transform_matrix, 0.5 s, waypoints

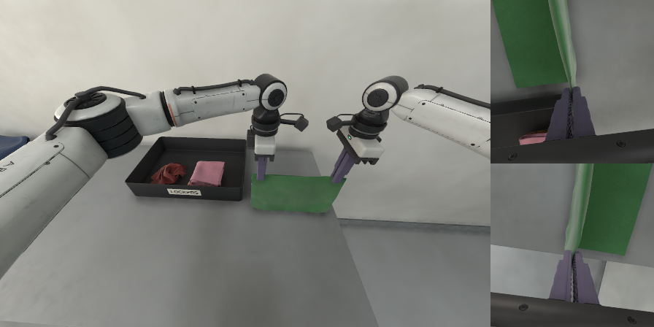R 526 -243 189, 1 0 -100, 100 5 1, 4. L 514 -6 188, 1 0 -100, -100 -4 -1, 4. Base. Head 6 43. Camera 153 8 573, 73 7 -68, 10 -100 0
right matrix: -0.045 0.999 0.007 0.526 0.999 0.045 0.003 -0.243 0.002 0.007 -1.000 0.189; gripper: 0.004
left matrix: 0.039 -0.999 0.005 0.514 -0.999 -0.039 0.000 -0.006 0.000 -0.005 -1.000 0.188; gripper: 0.004
base: 0.000 0.000 0.000
head: 0.099 0.750

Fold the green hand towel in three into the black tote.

right matrix: -0.037 0.999 0.004 0.510 0.999 0.037 0.000 -0.243 -0.001 0.004 -1.000 0.175; gripper: 0.000
left matrix: 0.027 -1.000 0.005 0.498 -1.000 -0.027 -0.003 -0.007 0.003 -0.005 -1.000 0.174; gripper: 0.000
head: 0.101 0.749
